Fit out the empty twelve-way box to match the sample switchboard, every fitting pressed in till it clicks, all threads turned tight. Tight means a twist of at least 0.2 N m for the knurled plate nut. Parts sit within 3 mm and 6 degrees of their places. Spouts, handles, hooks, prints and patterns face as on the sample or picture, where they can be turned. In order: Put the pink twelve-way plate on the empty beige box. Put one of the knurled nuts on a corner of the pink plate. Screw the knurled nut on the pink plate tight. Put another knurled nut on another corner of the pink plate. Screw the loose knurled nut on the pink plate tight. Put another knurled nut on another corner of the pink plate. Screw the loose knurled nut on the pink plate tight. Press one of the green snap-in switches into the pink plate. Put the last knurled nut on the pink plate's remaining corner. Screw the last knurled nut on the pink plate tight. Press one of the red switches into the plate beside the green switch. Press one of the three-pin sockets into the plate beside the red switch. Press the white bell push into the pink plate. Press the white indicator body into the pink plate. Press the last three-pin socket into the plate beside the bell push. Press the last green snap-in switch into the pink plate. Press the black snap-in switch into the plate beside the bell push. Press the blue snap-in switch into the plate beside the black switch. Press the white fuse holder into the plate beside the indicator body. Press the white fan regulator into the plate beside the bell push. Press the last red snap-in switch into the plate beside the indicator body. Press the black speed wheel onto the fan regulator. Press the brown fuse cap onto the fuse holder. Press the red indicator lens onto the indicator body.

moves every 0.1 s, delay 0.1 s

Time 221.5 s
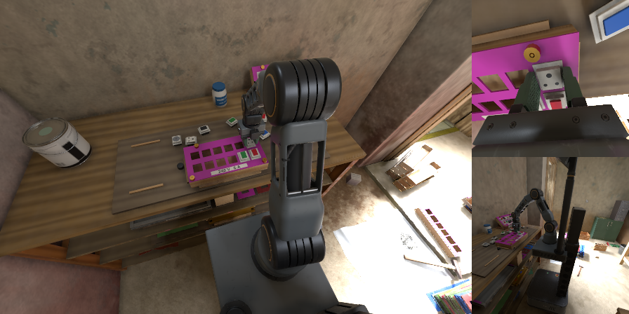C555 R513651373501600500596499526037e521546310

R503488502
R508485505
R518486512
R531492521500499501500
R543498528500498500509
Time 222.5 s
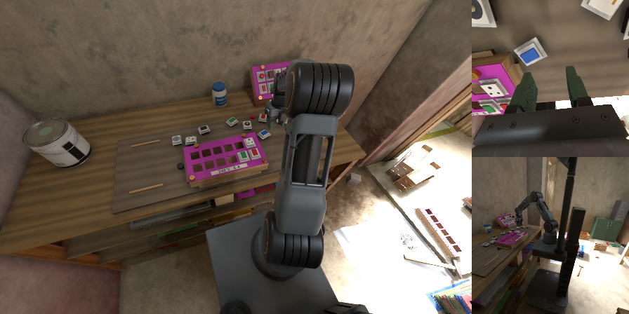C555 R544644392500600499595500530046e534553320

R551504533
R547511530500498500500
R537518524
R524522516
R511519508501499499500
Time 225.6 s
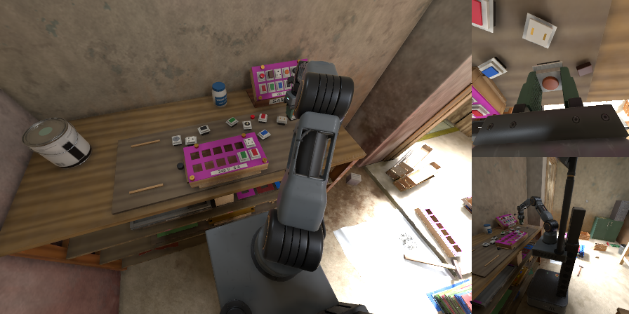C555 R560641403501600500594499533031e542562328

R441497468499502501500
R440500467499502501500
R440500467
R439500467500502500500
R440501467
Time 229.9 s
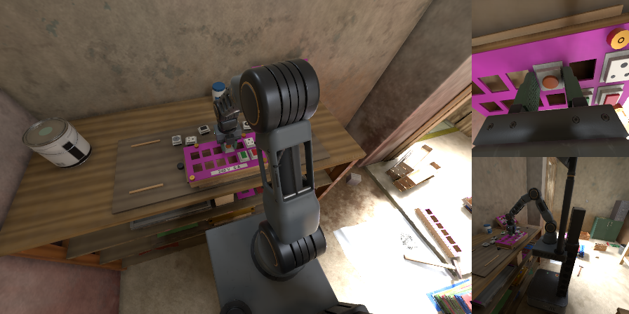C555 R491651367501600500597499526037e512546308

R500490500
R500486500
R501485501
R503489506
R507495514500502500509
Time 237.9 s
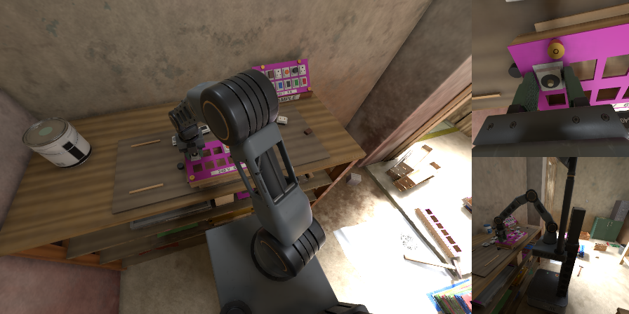C555 R457651358500600500596500526037e498549306

R500488501
R500484502
R498486507500501500500
R494492516500502500500
R490498527500503500514
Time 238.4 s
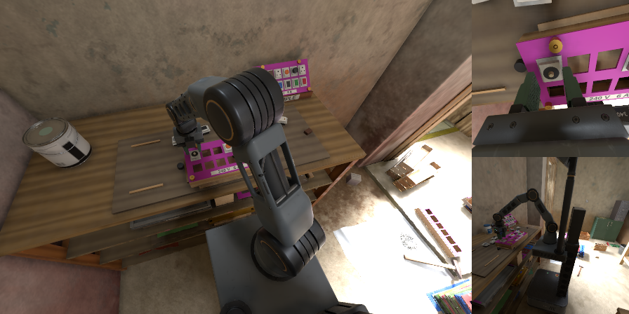C555 R456645360500600500597500525037e499548304

R487501538500504500500
R486506541500504500500
R486514540500504500500
R489520532500504500500
R493521520
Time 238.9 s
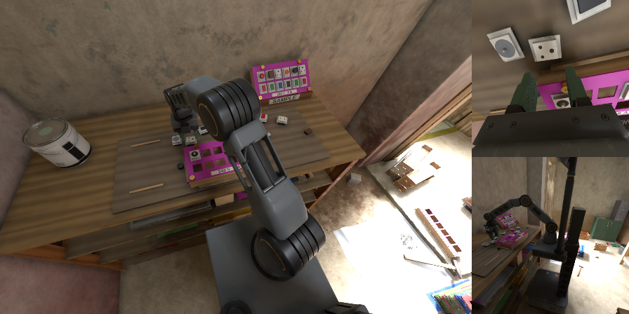C555 R450648380500600499598500518049e493560317

R496516510
R498509504
R500504501
hold
hold
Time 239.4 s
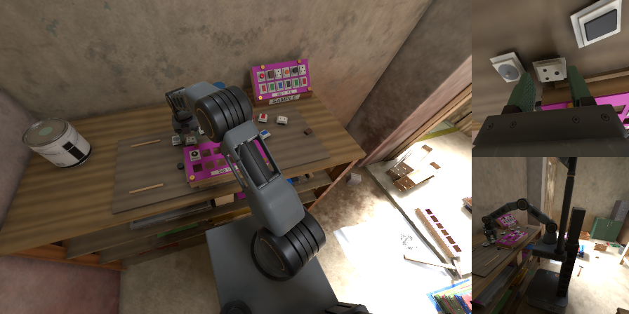C555 R448654384500600499599500517051e490567322

R500500500
hold
R500502500
R500505500
R500508499
R500510499
R500508500
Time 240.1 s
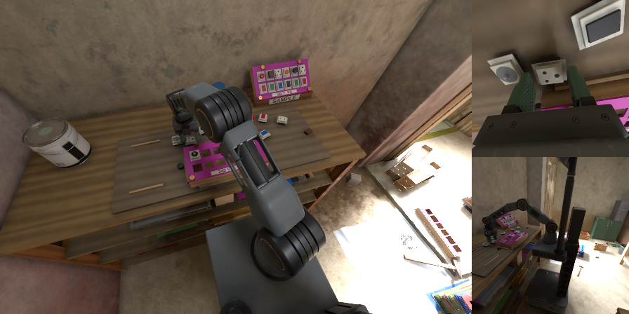C555 R448656384500600499599500517051e490568322

R501506500
R501503500500500500460
R500501500500500500460
R500500500500500500460
hold
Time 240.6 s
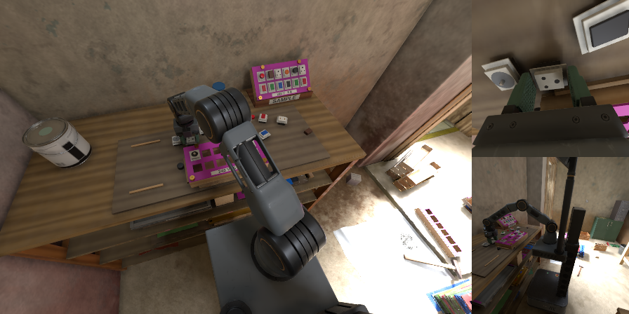C555 R448659384500600500599500517050e490569323

R500500500500500500460
hold
R500497500
R500491500
R502483499500498500500
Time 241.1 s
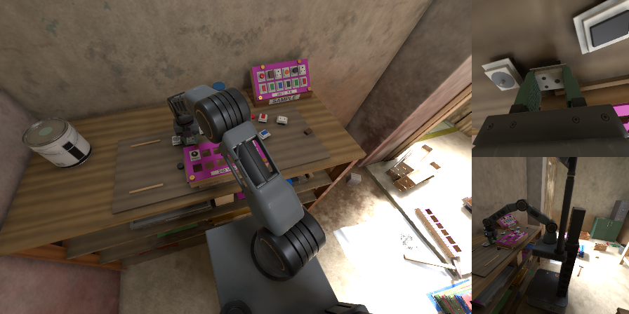C555 R448659384500600499599500517036e490569323

R504474498500494500500
R510468494500485500500
R519466489500472500500
R526467484500461500500
R531471481500453500500
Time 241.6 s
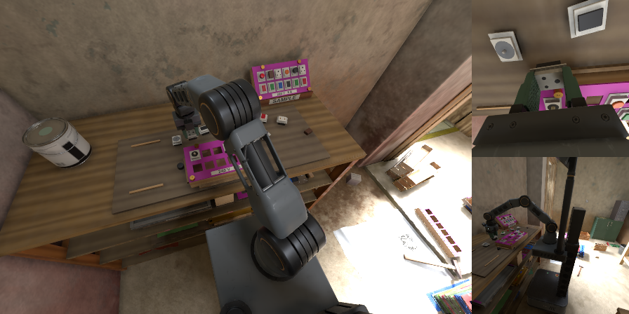C555 R453645381500600500592500540036e495559317

R534480479500449500500
R535490479500448499500
R534501480500449499500
R532512480500451500500
R527519483500459500500
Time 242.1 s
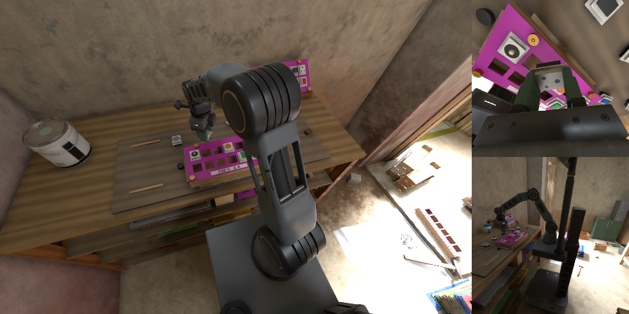C555 R471636370500600500522499598036e506546305

R519522488500470500500
R511519493500482499500
R505512497500493499500
R501506499500498500500
hold
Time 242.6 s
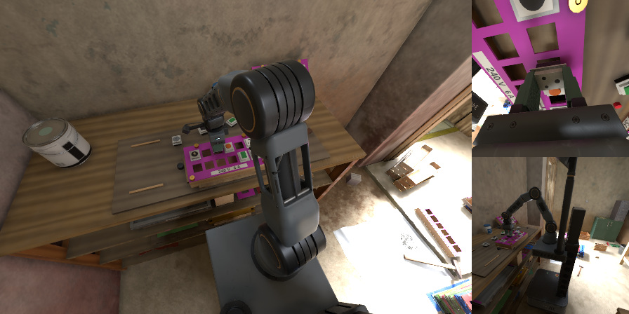C555 R480646364501600500474500597036e509544304

hold
hold
R500502501
R500505501
R500509500500501500500
R500510500
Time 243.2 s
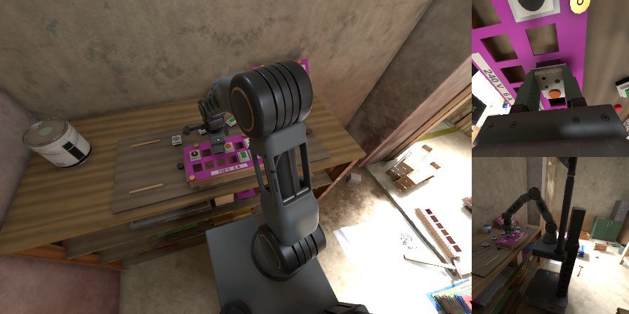C555 R480647364500600500474500596036e509545305

R500506500
hold
hold
R500500500
R500501500
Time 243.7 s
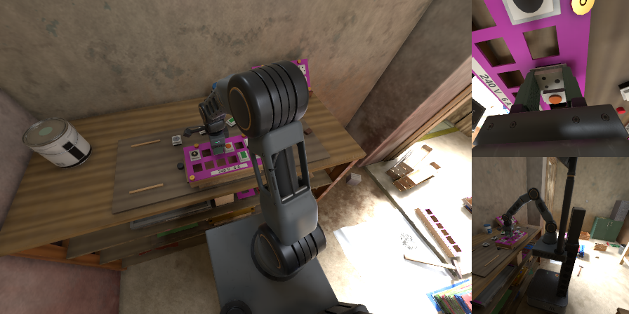C555 R480650364500600500474500597036e508546306

R500506500
R500511500
R500513500
R500517500
R500518500
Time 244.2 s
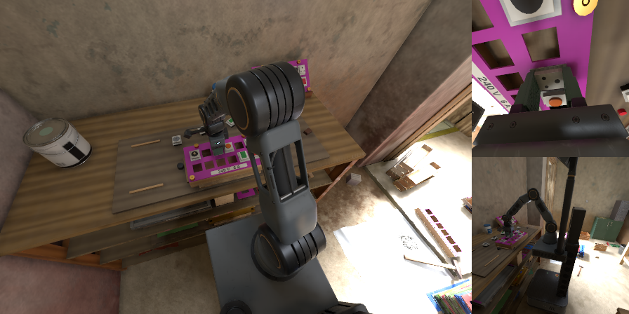C555 R479652365501600500474500597036e507547308

R500517500
R500512500
R500506500
R500502500
R500499500
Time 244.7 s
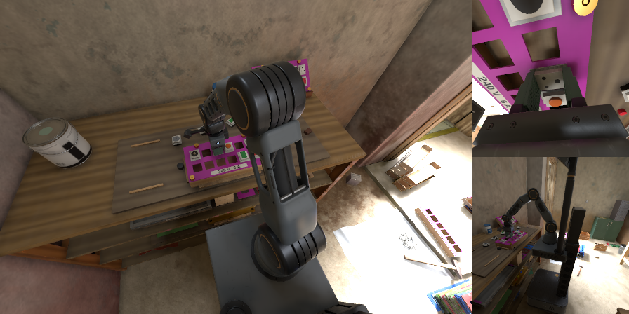C555 R480651364501600500474500597036e507546307

hold
hold
R500499501500500501510
R500499501500500501506
hold
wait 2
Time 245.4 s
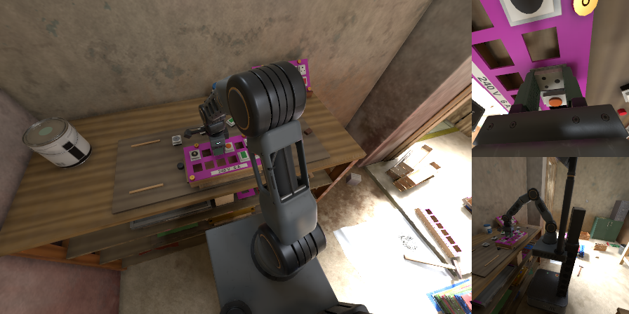C555 R480651364501600500474500597041e508546307

hold
R500499499
R500495499
R500489500
R500481502500499500500
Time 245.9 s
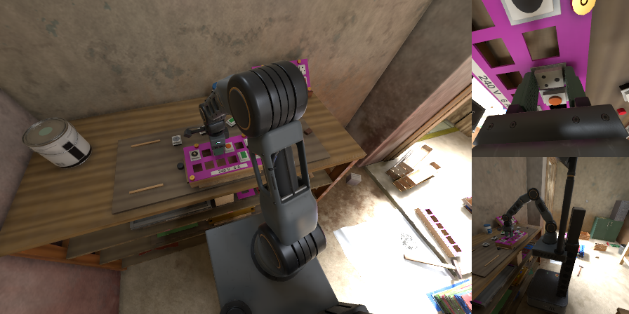C555 R480650364500600500474500597042e508546306

R502477506500498500504
R505478517500495500500
R509482531500492500500
R514489546500488500500
R517496557500485500500
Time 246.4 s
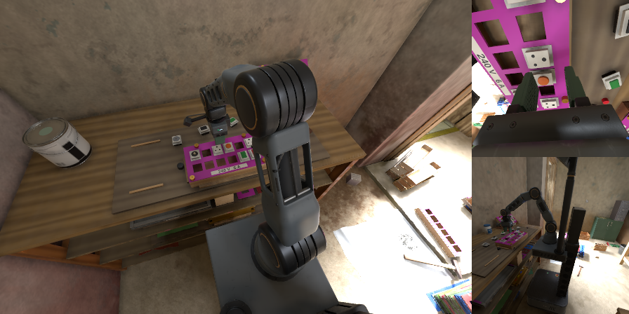C555 R482639371500600500467500595042e511545306

R518504562500483500500
R518511562501483500500
R517522557501485500500
R515530549501487500500
R510530534501490500500
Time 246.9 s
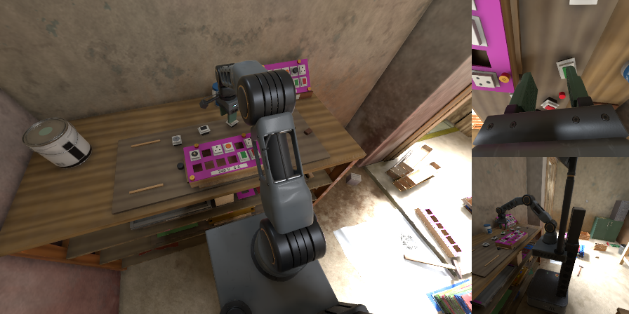C555 R492643403500600500441500581046e511562327

R505525519501494500500
R502516508
R501509502
R500503500
hold
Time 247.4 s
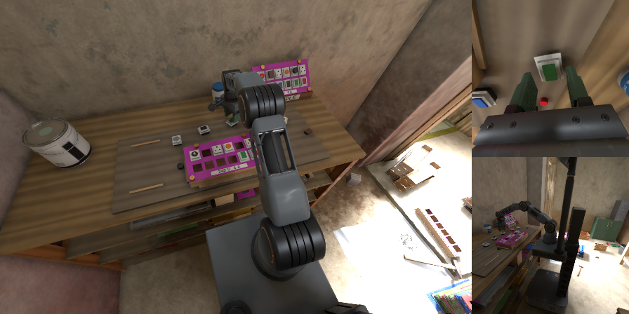C555 R495654413500600500433500575046e512574336

hold
R500504500
R500507500
R500510500
R500510499
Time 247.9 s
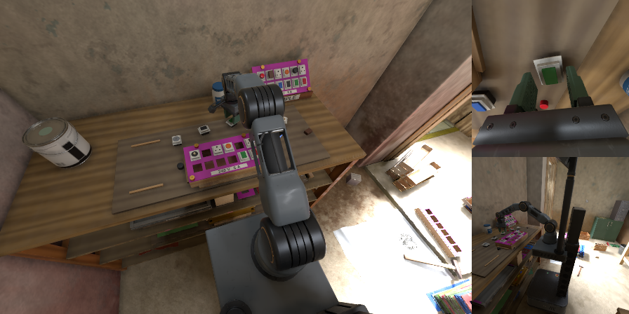C555 R495656413500600501433500575046e512574336

R500508499
R500505500500500500460
R500502500500500500460
R500500500500500500460
hold
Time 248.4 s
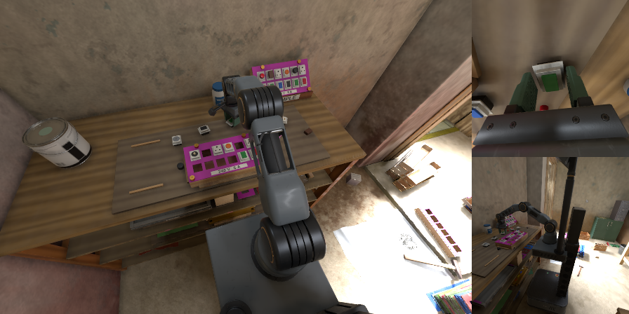C555 R495659413500600501433500575046e512576337

hold
R500500500500500500461
hold
hold
R500499500
R500495499500501500500
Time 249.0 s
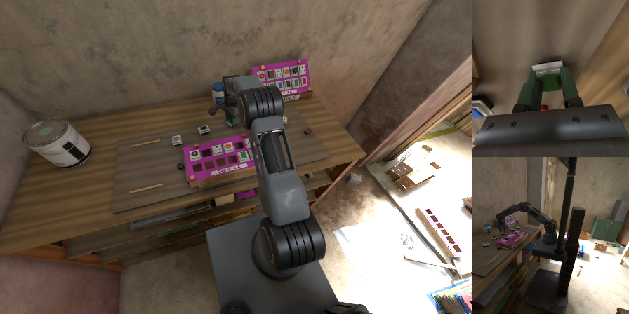C555 R495659413500600501433500575031e511576337

R499488497500503500500
R495479486500512500500
R491472474500523500500
R486468457500537500500
R482470445499547500500
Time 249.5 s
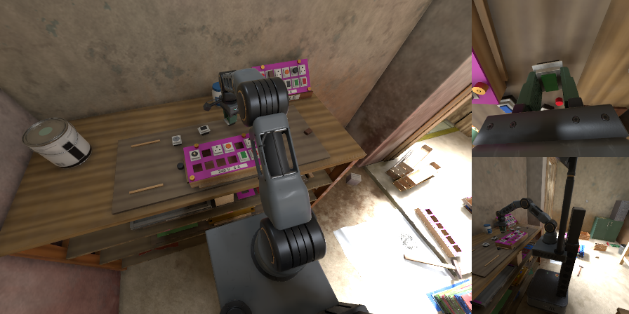C555 R492649405500600501455499589031e511567331

R480475438499553500500
R480482435498556500500
R480491435498556500500
R479497435499556500500
R479500437499555500500
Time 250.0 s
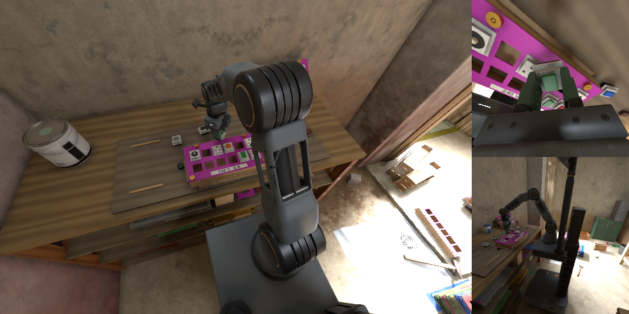C555 R481639371501600501552499585031e510546308

R481501442499551500500
R486503454499540500500
R490505468499527500500
R495509484499515500500
R498512495
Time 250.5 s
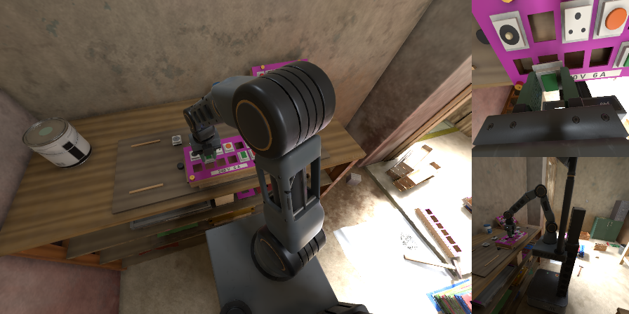C555 R472641347501600500596499528031e510539293

R499512500
R500510500
R500506500
R500503500
hold
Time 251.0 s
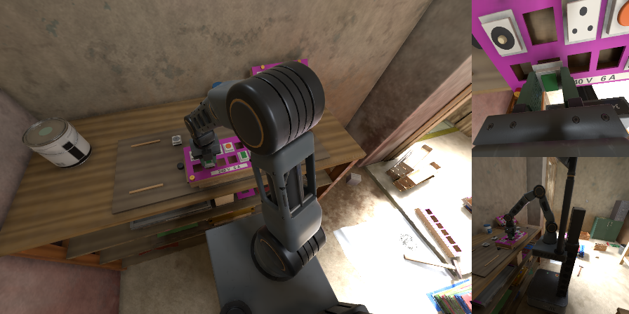C555 R472646346501600500596499526031e509541295

hold
hold
R501502500
R501505500
R500509500
R500510500
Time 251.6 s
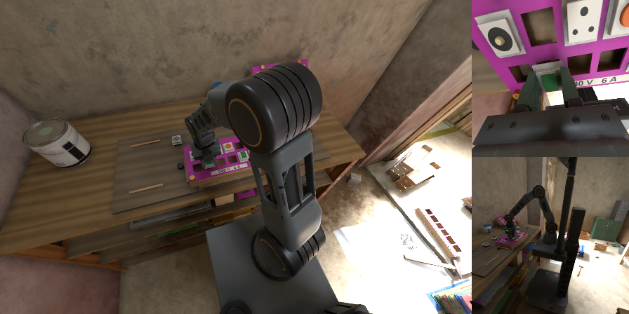C555 R472648346501600499596499526031e508541295

R500506500
hold
hold
R500505500
R500511500
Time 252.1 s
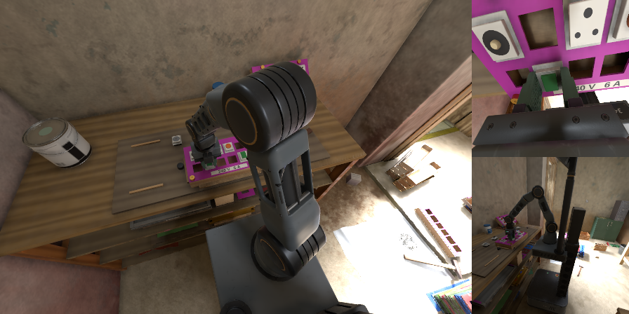C555 R472650346501600500596499526031e507542297

R500514500
R500518500
R500519500
R500517500
R500511500
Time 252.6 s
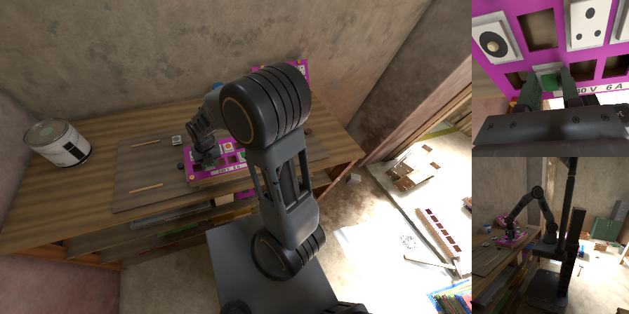C555 R472652347501600500596499527031e505543299

R500505500
R500501500
R500499500
hold
R500498500
hold
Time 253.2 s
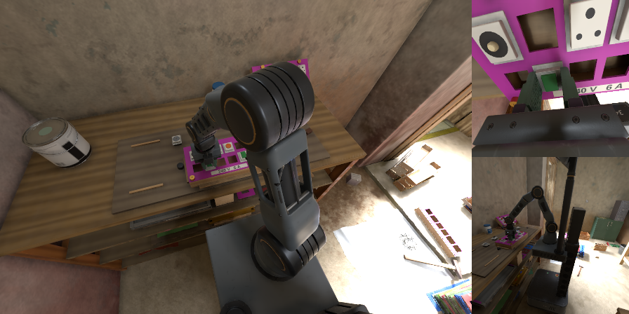C555 R472651346501600500596499526031e507542297

hold
R500499500500500501510
R500499500500500501506
hold
hold
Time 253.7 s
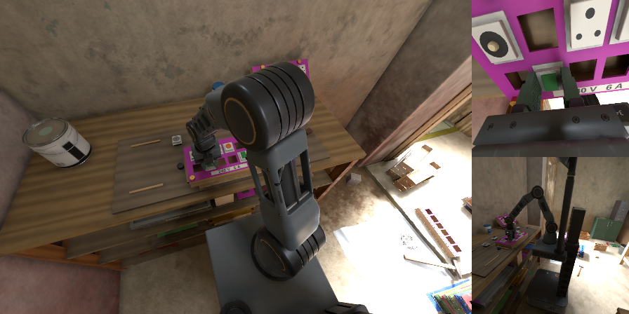C555 R472651346501600500596499527038e507542297

R500499500
R500495500
R500490500
R500486501
R499485505
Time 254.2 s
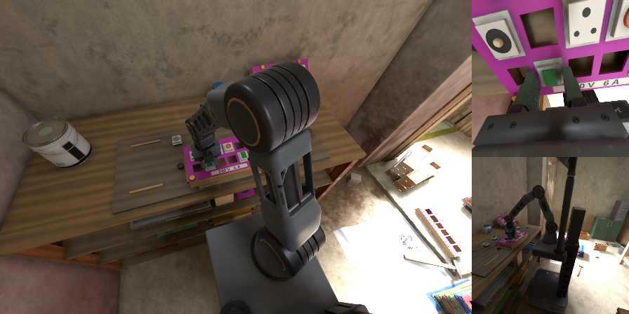C555 R472648346500600500596500527037e508541296

R497490517499499500500
R493496532499497500514
R489499549500496500500
R487501561501495500500
R486505567500494500500
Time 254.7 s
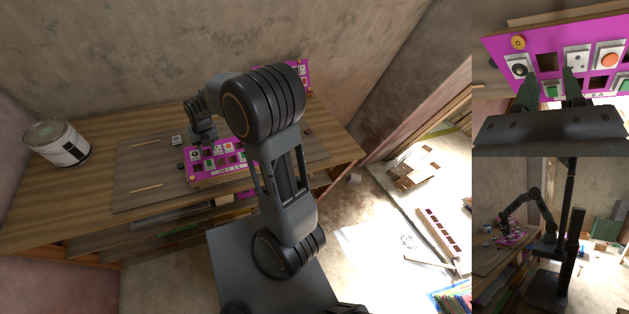C555 R469644363500600499595500531037e506545302

R485510568500494500500
R486515564501495500500
R489519556501496500500
R492518539501497500500
R495514523501498500500
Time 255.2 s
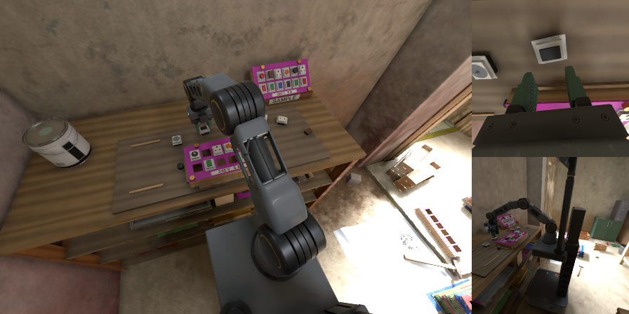C555 R463651396501600499592500540048e498566326

R497508510
R499504503
hold
hold
R500500500
hold
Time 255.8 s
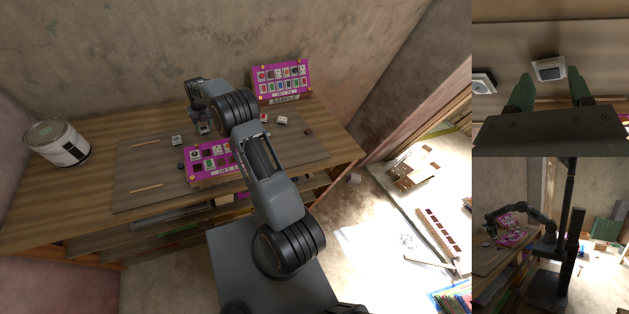C555 R462654401501600500591499541051e496573330

R500501500
R500503500
R500507500
R500509500500499500500
R500510500
R500508500
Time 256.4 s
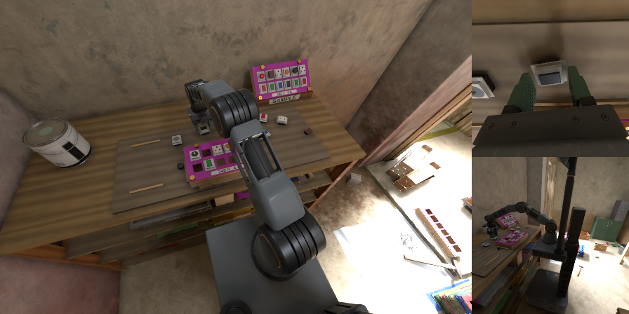C555 R462657401501600500591499541051e496575331

R500505500500500500460
R500502500500500500460
R500500500500500500460
R500500500500500500460
R500500500500500500490
